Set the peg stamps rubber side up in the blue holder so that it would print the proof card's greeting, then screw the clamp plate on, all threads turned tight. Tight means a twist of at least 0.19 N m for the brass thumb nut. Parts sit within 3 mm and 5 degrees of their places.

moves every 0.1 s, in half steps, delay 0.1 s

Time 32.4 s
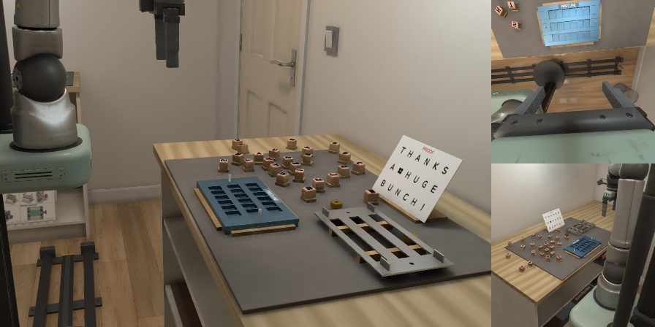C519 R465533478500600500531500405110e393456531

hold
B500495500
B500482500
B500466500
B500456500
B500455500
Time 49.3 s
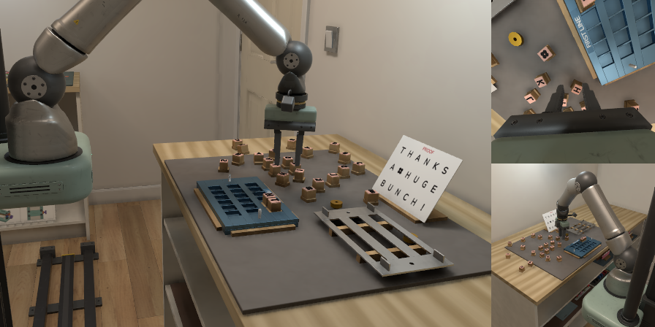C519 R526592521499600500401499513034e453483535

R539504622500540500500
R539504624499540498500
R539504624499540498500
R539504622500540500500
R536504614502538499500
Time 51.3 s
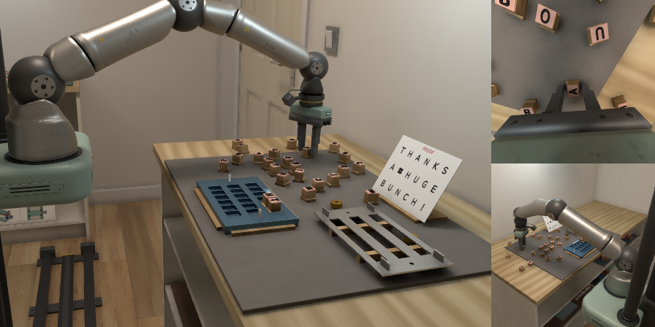C519 R545603579500600500430500571034e462511565

hold
hold
hold
R500498500
R500488500
R499474496
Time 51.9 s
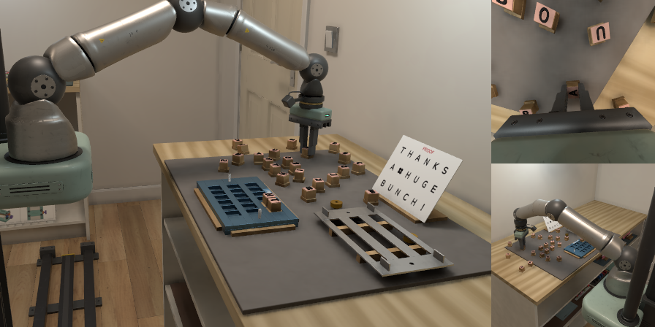C519 R545603579500600500430500571019e462511565

R492456477500492500500
R484446453501484502500
R471454421501474502500
R463472396500464500500
R456486382500458500500
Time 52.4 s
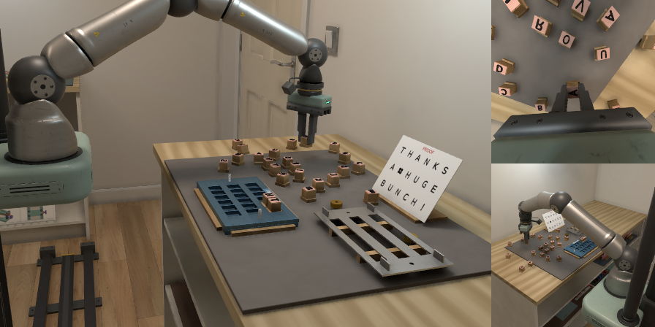C519 R541593569500600500422499562019e458500560

R454496374498456501500
R455502372498454501500
R456502374500454500500
R456502374501456502500
R454504374499456503500
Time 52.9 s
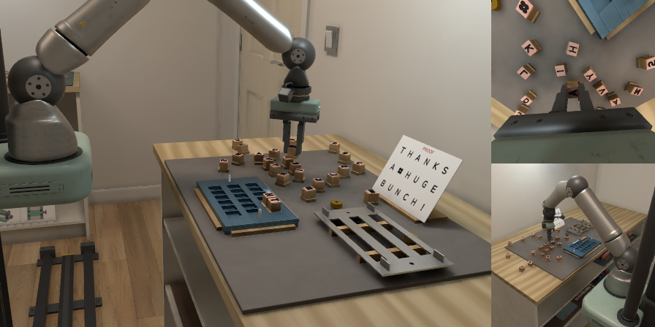C519 R529591535500600500403500525019e453484543

R456504374498456501500
R454504374500456500500
R457502379500458500500
R463502394500462500500
R472502423500472500500
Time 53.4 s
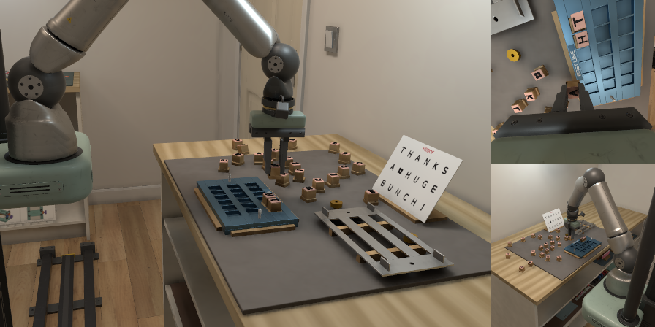C519 R517592501500600500401500484019e449478524

R484500453500482500500
R493500479
R498500494498498501500
hold
hold
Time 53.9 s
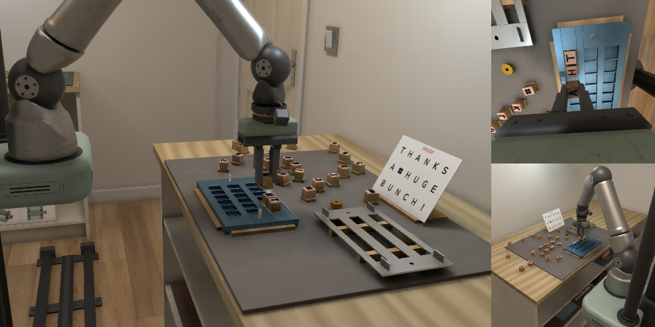C519 R512592489500600500405500469019e448476517

R500508500
R501518502
R501526502
R500528500
R500526500
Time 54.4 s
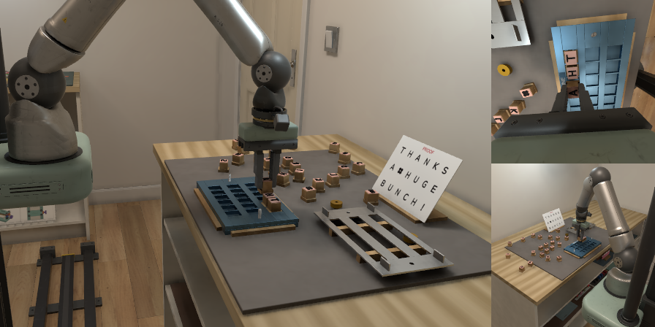C519 R512595489500600499405499469019e450478517

R498520501
R498514501
R498510501
R498506501501500502500
hold
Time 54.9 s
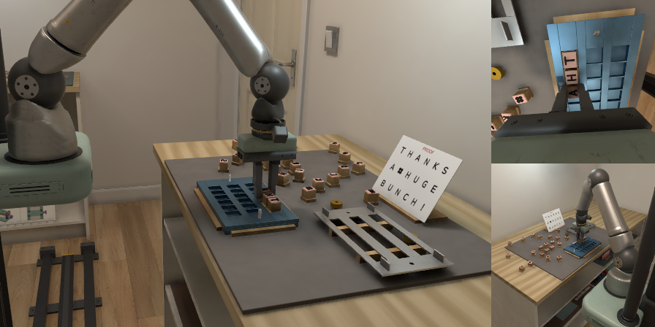C519 R512601489500600499405500469019e452480516

hold
R500502500500500500512
hold
hold
hold
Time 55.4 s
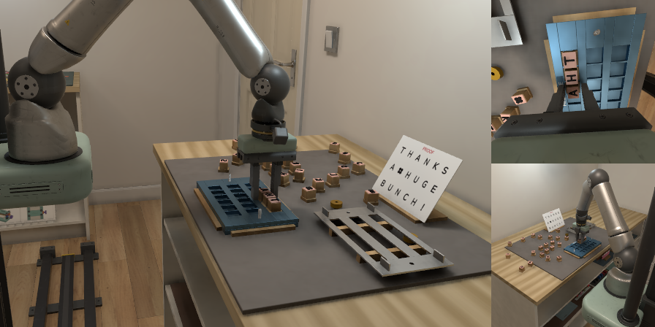C519 R512601489499600500405499469031e452480516

R500496500
R498486501
R498474507500496500500
R496462531499482503500
R491456560499468504500
